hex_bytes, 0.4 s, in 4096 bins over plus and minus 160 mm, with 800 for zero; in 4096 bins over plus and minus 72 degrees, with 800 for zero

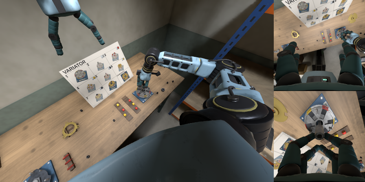R 27 494 381, -22 98 -2, 9 0 -100, 17, tips 19 -16 131, 19 17 130, -19 5 130, -19 -5 130. L -189 166 303, 0 100 0, 89 0 45, 112, tips 19 66 131, 19 -66 131, -19 -66 131, -19 66 131. Base. Camera 620, 0 83 55, 100 0 0

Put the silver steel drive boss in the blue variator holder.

81F8058B4800800800FBA800800800800800800800800800800800800800800800800800800000800800800800800800800800800800800800800800800
